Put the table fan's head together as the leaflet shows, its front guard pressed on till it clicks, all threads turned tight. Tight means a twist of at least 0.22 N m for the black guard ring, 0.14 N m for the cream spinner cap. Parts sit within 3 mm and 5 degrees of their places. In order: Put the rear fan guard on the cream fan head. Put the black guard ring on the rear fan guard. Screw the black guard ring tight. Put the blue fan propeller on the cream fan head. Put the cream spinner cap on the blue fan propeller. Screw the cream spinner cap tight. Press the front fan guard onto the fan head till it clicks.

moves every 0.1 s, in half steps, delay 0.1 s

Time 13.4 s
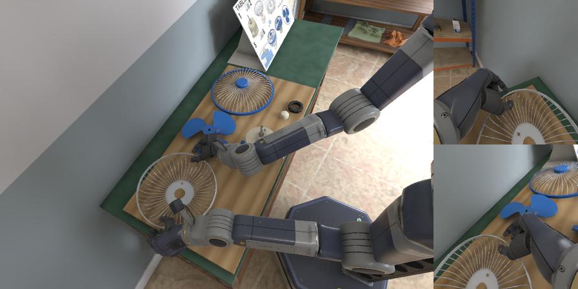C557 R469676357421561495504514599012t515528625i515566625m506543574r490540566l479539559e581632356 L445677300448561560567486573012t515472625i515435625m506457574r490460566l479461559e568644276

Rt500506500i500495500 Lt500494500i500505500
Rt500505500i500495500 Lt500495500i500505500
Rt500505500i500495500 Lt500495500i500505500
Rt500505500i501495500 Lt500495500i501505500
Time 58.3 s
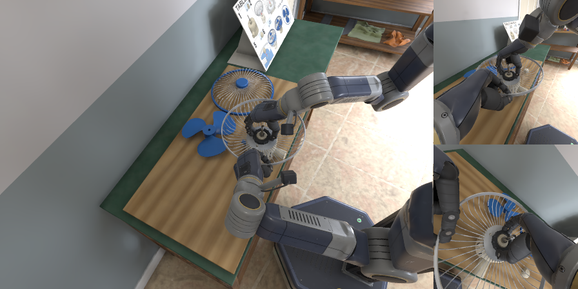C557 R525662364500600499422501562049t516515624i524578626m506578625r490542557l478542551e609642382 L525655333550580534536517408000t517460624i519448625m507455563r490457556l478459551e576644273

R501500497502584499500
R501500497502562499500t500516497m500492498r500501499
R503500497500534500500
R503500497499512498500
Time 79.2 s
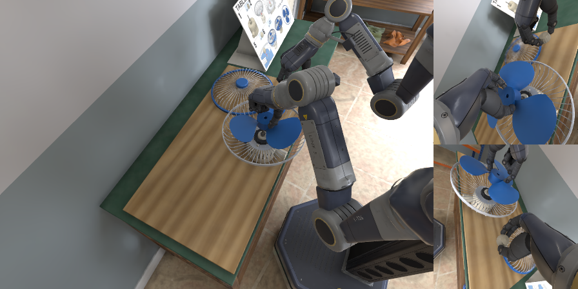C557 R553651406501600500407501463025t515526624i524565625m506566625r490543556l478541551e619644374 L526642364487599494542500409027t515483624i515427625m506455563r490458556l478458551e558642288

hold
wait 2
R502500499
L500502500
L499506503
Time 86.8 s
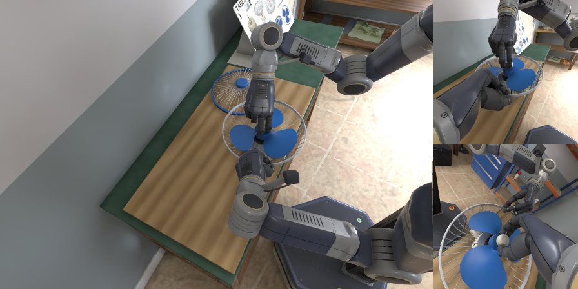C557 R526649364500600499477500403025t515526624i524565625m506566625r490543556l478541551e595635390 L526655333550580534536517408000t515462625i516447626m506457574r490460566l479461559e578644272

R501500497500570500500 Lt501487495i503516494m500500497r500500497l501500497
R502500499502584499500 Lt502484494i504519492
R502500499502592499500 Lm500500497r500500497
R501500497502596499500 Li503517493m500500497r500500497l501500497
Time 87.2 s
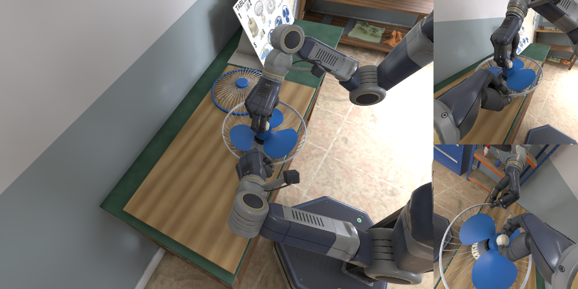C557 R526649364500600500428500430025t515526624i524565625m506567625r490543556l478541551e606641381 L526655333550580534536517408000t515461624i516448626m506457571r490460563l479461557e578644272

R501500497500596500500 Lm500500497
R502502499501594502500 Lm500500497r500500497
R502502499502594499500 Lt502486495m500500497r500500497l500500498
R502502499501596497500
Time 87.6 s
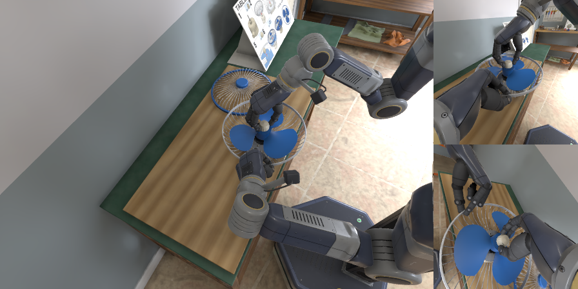C557 R526649364500600500400500496025t514526624i524565625m506567625r490543556l478541551e613644373 L526655333550580534536517408000t515461624i516448626m506457568r491460560l480461554e578644272

R502502499502596499500 Lm500500497r499499497l500499498
R502502499502596499500t503514497i498493498m500492497
R502500499500586500500
R502500499500564500500 Lm500499498r500499499l500499499
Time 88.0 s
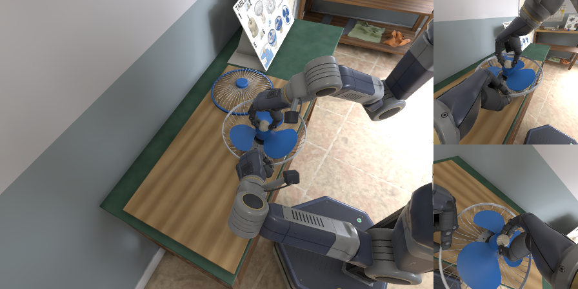C557 R525649364499600500422500563025t514526624i524565625m507566625r490543556l478541551e604642373 L526655333550580534536517408000t515461624i516448626m507457565r490459557l479460552e578644272

R502500499501540497500
Lt502488496i503515494r500499499
R502500499500504500500 Lt502487495i503517493m500499499r500499499l500499499
Lt502486495i503518493
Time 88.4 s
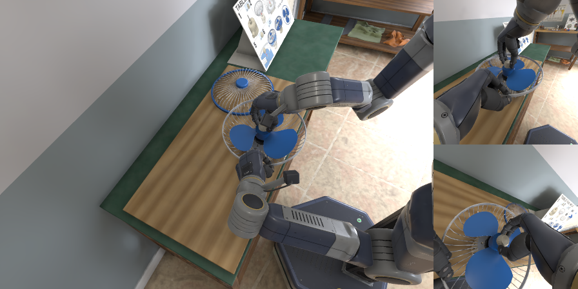C557 R525649364500600501441500580025t515526624i523565625m507566625r490543556l478541551e599641373 L526655333550580534536517408000t515461624i518448626m506456563r490458557l479459551e578644272

Lt501491497i500513495r500499499
R504500499500498500500t501507499i499496500m500496499 Lt501495499i500509497
R504500499500496500500t499500500i500499500m500499500 Lt502493498i502510497
R502500499500492500500t500499500i500501500m500502500 Lt502490497i502511496
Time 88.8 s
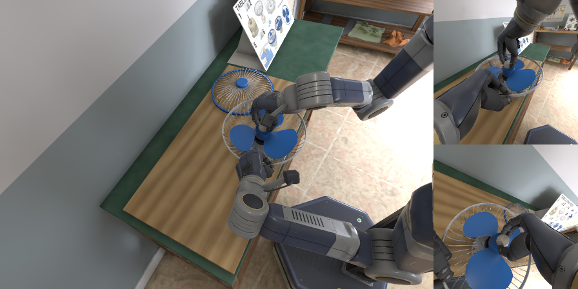C557 R526649364500600500440500580026t515526624i523565626m507566625r490543556l478541551e600641373 L526655333550580534536517408000t515462624i517449626m506455562r490457556l478458550e578644272

R502500499500486500500t500498500i500503500m500503500 Lt502487496i502513495
R504500499500472500500t500497500i500504500m500504500 Lt502486495i502515494
R502500499498450501500t500494500i500507500m500506500r500499502l500499501 Lt501492497i501510496
R502498499498428501500t500496500r500497503l501498505 Lm500500501l500500501
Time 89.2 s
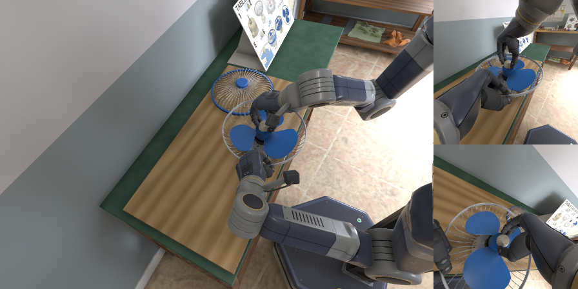C557 R526650364500600500427500568032t515523624i523569626m507570625r490543556l478541551e605642373 L526655333550580534536517408000t515461624i517448626m506455562r490457556l478458550e578644272

R502498499500410500500r500498506 Lt501494498i501509497
R502498499500400500500r500499504l501498504 Lr500500501
R503498501500398500500r500500503l500500504
R503498501499396503500r500500502l500500504e494496525 Lm500501501l501500501
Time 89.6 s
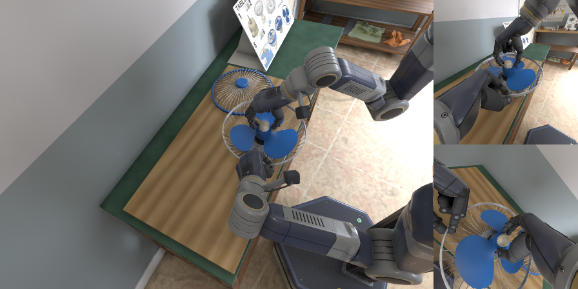C557 R526650364502600500400502506040t515519624i524574625m507574625r490540561l479539556e612644374 L526655333550580534536517408000t515462624i516448626m506455563r490457556l478458551e578644272

R502498499499396503500r500500502 Lt502492497i502511496
R502498499498396501500r500500502 Lt502493498i502509497
R502498499498396501500r500500502
R503498501500396500500r500500502 Li501508497
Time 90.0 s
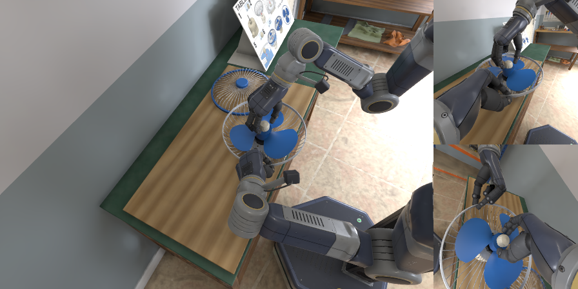C557 R526650364500600500426500433040t515519624i524574625m507574625r490540564l479539559e604640384 L526655333550580534536517408000t515462624i517449626m506456564r490457557l479458552e578644272

R503498501500396500500r500500502 Lt501493498
R502498499500396500500
R501498497500396500500e425436562
R501498497500396500500e426416576
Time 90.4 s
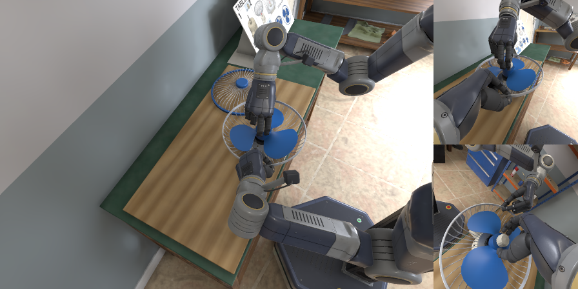C557 R526649364499600500497500400040t515519624i524574625m507574625r490540566l479539560e588629396 L526655333550580534536517408000t515462624i517448626m506456564r490457557l479458552e578644272

R501498504500398500500e424400571
R503498503499410498500e430404547
R503498501499434498500e447424524
R502498499500460500500e467452510
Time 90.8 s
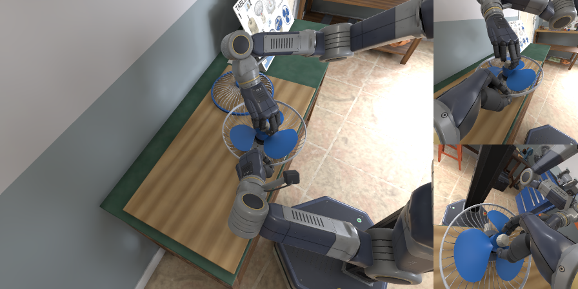C557 R526649364500600500564500423040t515519624i524574625m507574625r490540566l479539560e574610407 L526655333550580534536517408000t515462624i517448626m506456564r490457557l479458552e578644272

R502498499500482500500
hold
hold
hold
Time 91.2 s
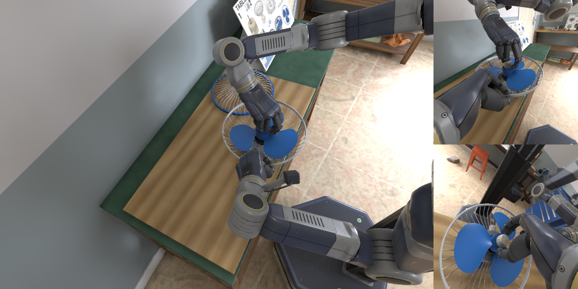C557 R526649364500600500573500432040t515519624i524574625m507574625r490540566l479539560e572607407 L526655333550580534536517408000t515462624i517448626m506456564r490457557l479458552e578644272

hold
R501500497501502502500t500504500i500496500m500496500
R501500497501504502500t500512500i500488500m500488500e503494508
R504500499498506501500t500503500i500497500m500497500e503494509
R504498499498506501500t500506499i500497499m499498499r500500499l500500499
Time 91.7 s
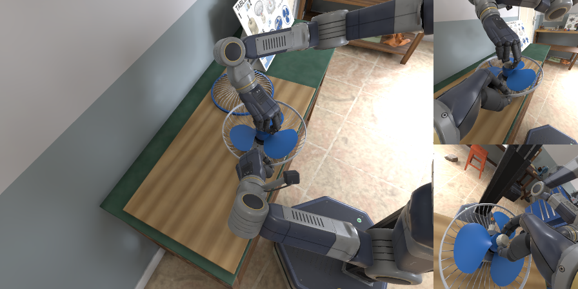C557 R526649364500600500571500430028t515525625i524567626m507567626r490540566l479539560e573607408 L526655333550580534536517408000t515462624i517448626m506456564r490457557l479458552e578644272

R502500499500512500500t501511497i499496498m499497498r500500497l500500497
R502500499500522500500t501516496i499493498m499493498l501500497
R504500499500546500500r500500497
R504498499500568500500t502514497i499493499r500500497l501501498
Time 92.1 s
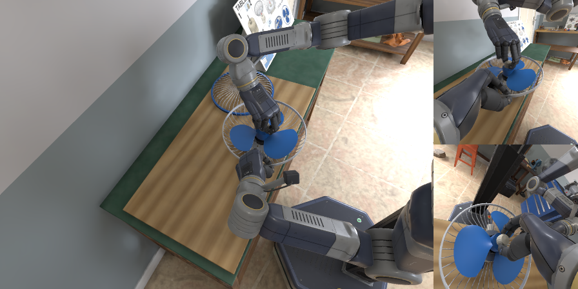C557 R526650364500600500555500417026t514526624i523567625m506567625r490540563l479539557e577610410 L526655333550580534536517408000t515462624i517448626m506456564r490457557l479458552e578644272

R504500499500586500500m500494498l500500498e569544520
R502500499500596500500r500500497l500500498
R502500499500600500500r500500497l500500498
R502500499500602500500
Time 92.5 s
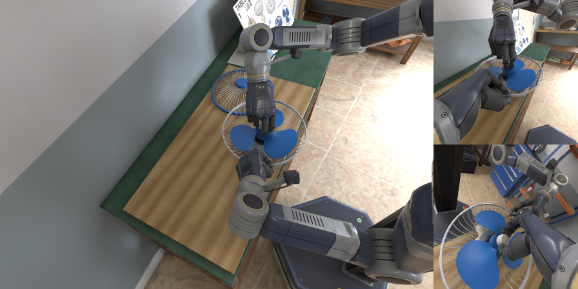C557 R526649364500600500488500401025t514527624i523566625m506567625r491540560l479540554e594621412 L526655333550580534536517408000t515462624i517448626m506456564r490457557l479458552e578644272

R502502499502602499500r500501497l500501498
R501502497502600499500
R501502497500600500500
R502502499500602500500r499501499l500501499
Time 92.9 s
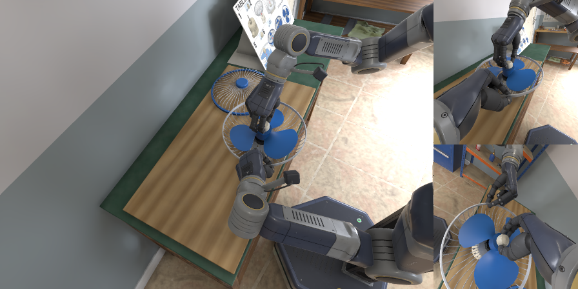C557 R526649364500600500422500438025t514527624i523566625m506567625r491541557l479540552e609633403 L526655333550580534536517408000t515462624i517448626m506456564r490457557l479458552e578644272

R502502499502602499500
R501502497502600499500e503524450
R500502500502600499500t503514496r500502499l500501499
R500502500501602497500
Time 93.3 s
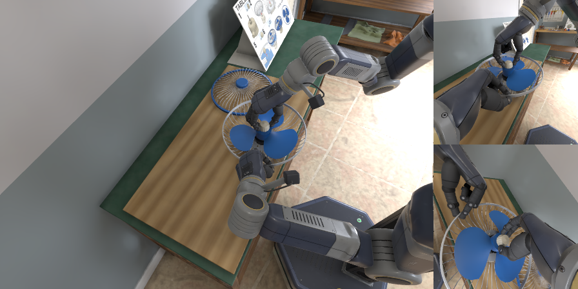C557 R526649364500600500401500510025t515527624i523566625m506567625r490542556l478542551e611639391 L526655333550580534536517408000t515462624i517448626m506456564r490457557l479458552e578644272

R500502500501602497500
R500502500504598499500
R502502499502580499500e431480487
R502500499502556499500
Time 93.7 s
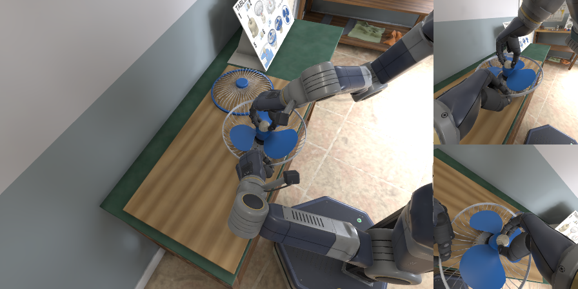C557 R526649364500600499431500572025t515527624i523566625m506567624r490543556l478542551e597637387 L526655333550580534536517408000t515462624i517448626m506456564r490457557l479458552e578644272

R503500501502528499500
Rt501512497i499495498m500496498
R502500499499502498500t501510498m500496499
Rt501512497
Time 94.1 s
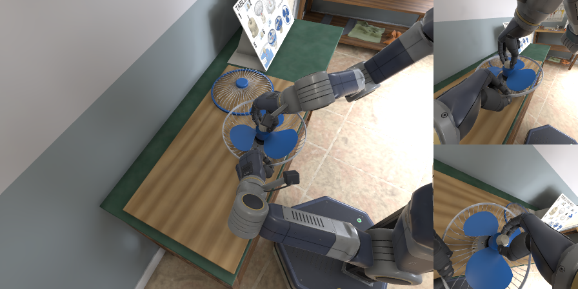C557 R526649364500600500441500581026t515527624i523567625m506567624r490543556l478542551e594636386 L526655333550580534536517408000t515462624i517448626m506456564r490457557l479458552e578644272

Ri499494499m500495499
Rt501510498i500495499m500496499
Rt501509498
R503500501500498500500t501505499i500498499m500498499
R501500502500496500500t500501500i499500500m500499500
R501500502501494502500t500499500i499502500m500502500
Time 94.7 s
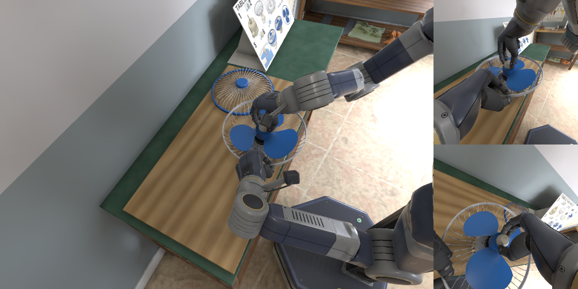C557 R526649364501600500440501580026t515526624i524567625m506567625r490543556l478542551e594636386 L526655333550580534536517408000t515462624i517448626m506456564r490457557l479458552e578644272

R503500501501488502500t500498500i500503500m500503500
R503500501500472500500t500497500i500504500m500505500
R502500499500450500500t500496500i500504500m500505500r500499502l500499501
R502500499500428500500t500496500i500504501r500496504l501498505e563516515
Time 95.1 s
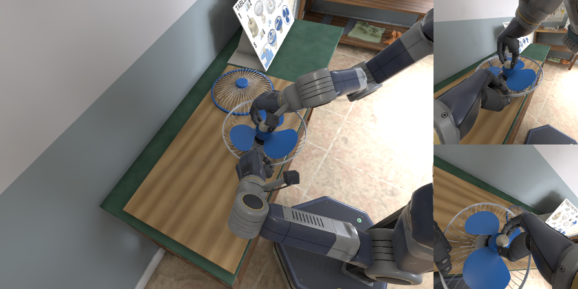C557 R526650364501600500428500569033t515523624i523570625m506571625r490543556l478542551e600638388 L526655333550580534536517408000t515462624i517448626m506456564r490457557l479458552e578644272

R504500499498408501500i500503500r500499505l500498503
R504498499498398501500r500499503l501498505e564508519
R504498499499396503500m500501501r500501505l500499504
R502498499499396503500l501499504
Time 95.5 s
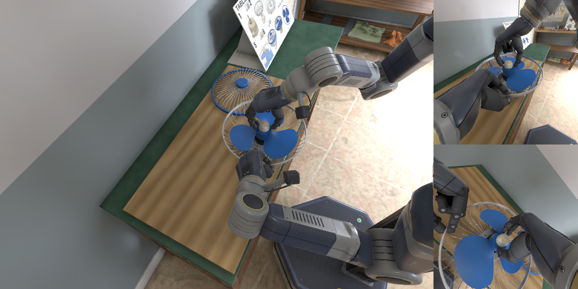C557 R526650364501600500400501506039t515519624i523574625m506573625r490541561l478539556e612639392 L526655333550580534536517408000t515462624i517448626m506456564r490457557l479458552e578644272

R502498499498396501500e492468567
R501498502498398501500r500500502l501500502
R501498502498398501500l500500501
R502498499498396501500r500499501
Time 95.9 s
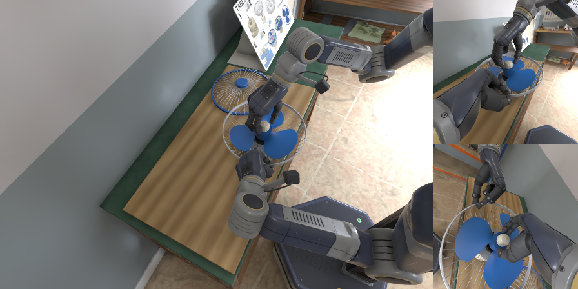C557 R526650364500600501426500433040t515519624i523574625m506574626r490541565l479539559e607631407 L526655333550580534536517408000t515462624i517448626m506456564r490457557l479458552e578644272

R502496499498396501500r500499501
R502496499500396500500
R502496499500396500500
R501498497499396498500
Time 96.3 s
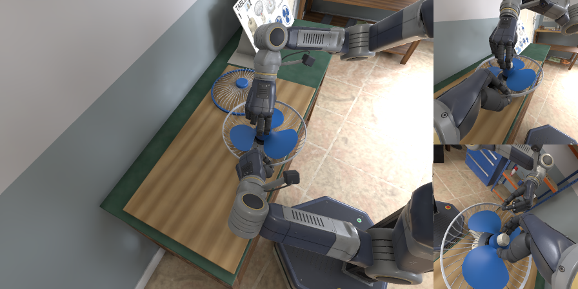C557 R526650364500600500496500400040t515519624i523574625m506574626r490540566l479539560e590618413 L526655333550580534536517408000t515462624i517448626m506456564r490457557l479458552e578644272

R499498498500396500500e409436489
R499498498498408501500e420430491
R502498499500432500500e439432497
R503498501500458500500e463452499
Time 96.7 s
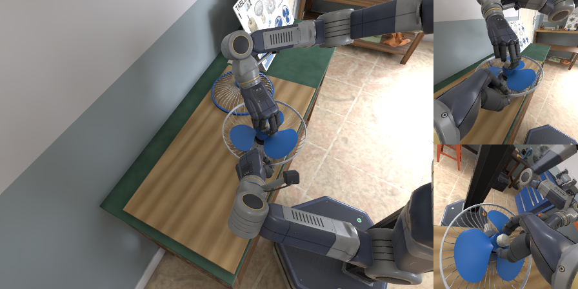C557 R526650364500600499563499423040t515519624i523574625m506574626r490540566l479539560e573604412 L526655333550580534536517408000t515462624i517448626m506456564r490457557l479458552e578644272

hold
hold
R502500499500500500500
hold
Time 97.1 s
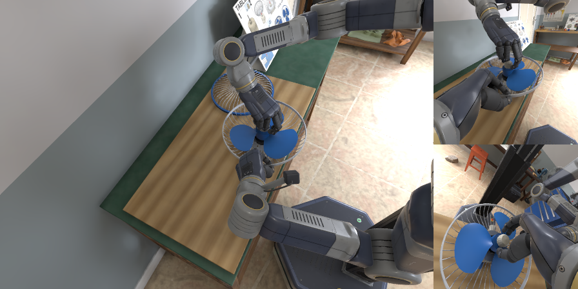C557 R526650364500600499573499431040t515519624i523574625m506574626r490540566l479539560e572601411 L526655333550580534536517408000t515462624i517448626m506456564r490457557l479458552e578644272

hold
R503498497501502502500t500508500i500493500m500491499
R503498497501504502500t500512500i500489500m500488499
R501498497500506500500i500489500m500492500
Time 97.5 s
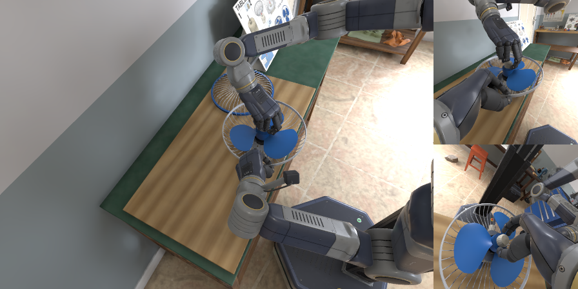C557 R526650364500600500572500430028t515525624i523568625m506568625r490540566l479539560e572601412 L526655333550580534536517408000t515462624i517448626m506456564r490457557l479458552e578644272

R501498497502506499500t500503499i500501500m500500499 Lt503493498
R502500499503512501500t501509497i500500499m500498498r500500497l500501498
R502500499501522502500t501510497m500497498l501500497
R504498499500546500500t501509498i499498499r500500497l501501497
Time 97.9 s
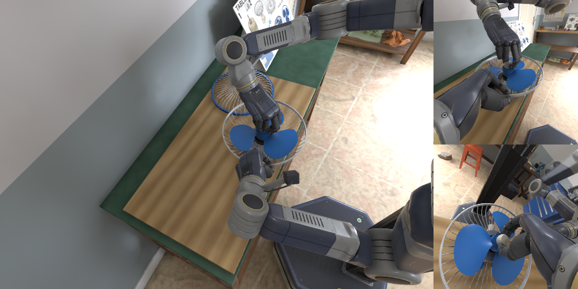C557 R526650364500600501564501423026t515527624i524568625m506568625r490540564l479539558e574603413 L526655333550580534536517408000t515462624i517448626m506456564r490457557l479458552e578644272

R504498499500568500500t501510498i499495499m500494499r500500497l501501497e555528529
R504498499500586500500r500500497
R504500499500596500500t502511497m500493498r500500497l500500498
R504500499500600500500t502512497i500495499r500500497l500500498e587546517
